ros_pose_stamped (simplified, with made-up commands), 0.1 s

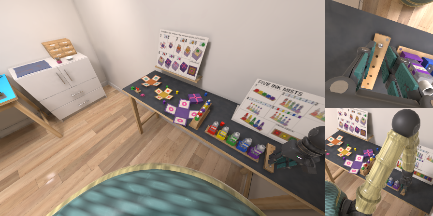R 413 -493 60, 0 0 -100, 45 89 0, 24. Camera 128 16 623, 67 14 -73, 21 -98 0
pose: {position: {x: 0.4129, y: -0.4931, z: 0.0603}, orientation: {x: 0.232, y: 0.973, z: 0.001, w: 0.001}}
gripper: {position: 0.0245}

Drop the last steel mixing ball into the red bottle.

pose: {position: {x: 0.4141, y: -0.4932, z: 0.0426}, orientation: {x: 0.232, y: 0.973, z: 0.001, w: 0.002}}
